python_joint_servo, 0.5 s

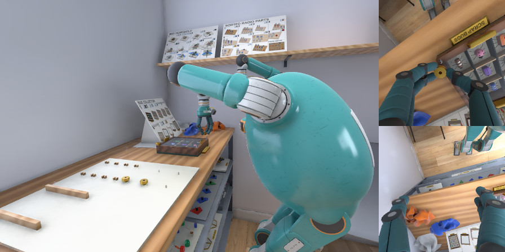R joints 143 116 -83 129 124 -110 -42, 291 -358 245, 0 0 -100, 0 100 0, 126, tips 0 -75 146, 12 74 147, -12 74 147. L joints 130 26 -90 89 -71 76 154, 422 -103 79, 0 -1 -100, 39 92 -1, 16, tips 0 16 145, 12 -16 146, -12 -18 146. Torso joints 414. Base. Camera -43 822 299, 51 -84 -17, -86 -52 -3
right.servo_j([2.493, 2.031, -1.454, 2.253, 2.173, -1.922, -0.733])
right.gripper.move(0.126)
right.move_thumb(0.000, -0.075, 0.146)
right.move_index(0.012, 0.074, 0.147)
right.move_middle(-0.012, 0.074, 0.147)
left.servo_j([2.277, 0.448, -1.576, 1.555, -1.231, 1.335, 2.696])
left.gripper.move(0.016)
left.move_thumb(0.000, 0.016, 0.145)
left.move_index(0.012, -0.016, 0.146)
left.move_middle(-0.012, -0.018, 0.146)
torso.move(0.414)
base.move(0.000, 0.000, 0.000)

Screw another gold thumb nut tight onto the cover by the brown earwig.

left.servo_j([2.276, 0.463, -1.581, 1.606, -1.240, 1.318, 2.728])
left.gripper.move(0.001)
left.move_thumb(0.000, 0.002, 0.139)
left.move_index(0.012, -0.004, 0.142)
left.move_middle(-0.012, -0.008, 0.143)
